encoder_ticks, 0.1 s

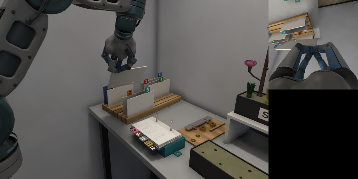R joints 22 -23 28 77 -57 51 -69, 651 149 258, 11 53 -84, -57 73 39, 2, tips 0 -8 156, 10 0 154, 0 13 154, -14 0 155. Torso joints 587. Base. Camera 247 -505 471, 56 75 -37, 80 -61 -2
2298,1783,2371,2930,1403,2624,1257,2,0,-8,156,10,0,154,0,13,154,-14,0,155,587,0,0,2048

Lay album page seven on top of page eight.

2298,1782,2370,2931,1405,2623,1256,0,0,13,142,-15,0,136,2,-10,139,14,-7,136,587,-49,0,2047
